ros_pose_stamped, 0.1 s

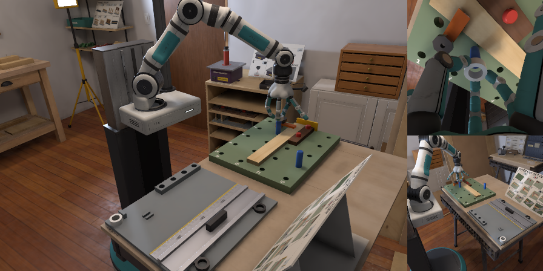R 494 367 981, 0 -2 -100, -17 -99 2, 32, tips 0 -24 148, 113 -37 129, 15 19 148, -13 19 148, -110 -36 131. Base. Camera 1155 -700 1523, -65 60 -46, 70 72 -5
pose: {position: {x: 0.4938, y: 0.3675, z: 0.9814}, orientation: {x: 0.996, y: -0.085, z: 0.002, w: 0.008}}
gripper: {position: 0.0316}
thumb: {thumb_x: 0.0000, thumb_y: -0.0239, thumb_z: 0.1475}
index: {index_x: 0.1127, index_y: -0.0371, index_z: 0.1291}
middle: {middle_x: 0.0146, middle_y: 0.0195, middle_z: 0.1478}
ring: {ring_x: -0.0134, ring_y: 0.0189, ring_z: 0.1476}
little: {little_x: -0.1096, little_y: -0.0357, little_z: 0.1306}
base: {forward: 0.0000, left: 0.0000, turn_left: 0.000}

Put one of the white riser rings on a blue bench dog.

pose: {position: {x: 0.4945, y: 0.3676, z: 0.9750}, orientation: {x: 0.996, y: -0.085, z: 0.002, w: 0.008}}
gripper: {position: 0.0171}
thumb: {thumb_x: 0.0000, thumb_y: -0.0112, thumb_z: 0.1414}
index: {index_x: 0.1158, index_y: -0.0382, index_z: 0.1249}
middle: {middle_x: 0.0054, middle_y: 0.0071, middle_z: 0.1408}
ring: {ring_x: -0.0063, ring_y: 0.0108, ring_z: 0.1428}
little: {little_x: -0.1115, little_y: -0.0364, little_z: 0.1287}
